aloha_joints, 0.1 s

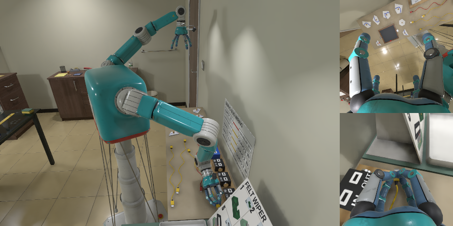R joints 57 49 -119 86 54 -86 -48, 305 -526 43, -14 -83 -55, -61 50 -61, 8, tips 0 -4 119, 5 0 118, 0 17 124, -17 0 123. L joints 122 39 -88 38 -64 115 -62, 530 217 651, 0 0 -100, 0 -100 0, 126, tips 0 73 123, 73 0 123, 0 -73 123, -73 0 123. Torso joints 604. Base. Camera -161 -1034 868, 38 81 -45, 90 -44 -4
[2.132, 0.688, -1.529, 0.668, -1.115, 2.012, -1.086, 1.00, 0.000, 0.073, 0.123, 0.073, 0.000, 0.123, 0.000, -0.073, 0.123, -0.073, 0.000, 0.123, 1.000, 0.853, -2.085, 1.500, 0.947, -1.504, -0.846, 0.06, 0.000, -0.004, 0.119, 0.005, 0.000, 0.118, 0.000, 0.017, 0.124, -0.017, 0.000, 0.123, 0.604, 0.000, 0.000, 0.000]

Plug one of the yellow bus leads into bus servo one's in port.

[2.132, 0.688, -1.529, 0.669, -1.114, 2.012, -1.085, 1.00, 0.000, 0.073, 0.123, 0.073, 0.000, 0.123, 0.000, -0.073, 0.123, -0.073, 0.000, 0.123, 1.027, 0.935, -2.033, 1.590, 0.961, -1.490, -0.745, 0.00, 0.000, 0.014, 0.103, -0.022, 0.000, 0.095, 0.000, -0.024, 0.090, 0.022, 0.000, 0.091, 0.604, 0.000, 0.000, 0.001]
